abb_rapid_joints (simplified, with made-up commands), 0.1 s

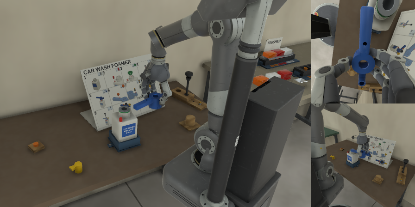R joints -4 -1 -18 120 -20 71 -33, 443 -102 207, 0 -1 -100, 100 -1 0, 55, tips 0 -40 175, 30 23 177, 0 39 178, -30 24 178. Torso joints 630. Base. Camera -362 815 911, 56 -64 -52, -73 -69 6
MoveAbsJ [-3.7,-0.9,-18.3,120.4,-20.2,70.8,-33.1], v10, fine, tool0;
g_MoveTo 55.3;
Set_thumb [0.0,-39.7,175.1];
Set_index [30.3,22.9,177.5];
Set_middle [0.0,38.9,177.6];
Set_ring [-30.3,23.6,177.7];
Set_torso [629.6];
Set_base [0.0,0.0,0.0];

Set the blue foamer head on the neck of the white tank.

MoveAbsJ [-7.2,-0.8,-14.4,117.1,-21.0,74.8,-29.8], v400, fine, tool0;
g_MoveTo 40.6;
Set_thumb [0.0,-5.2,163.3];
Set_index [30.3,3.4,170.6];
Set_middle [0.0,18.2,172.6];
Set_ring [-30.3,3.0,170.7];
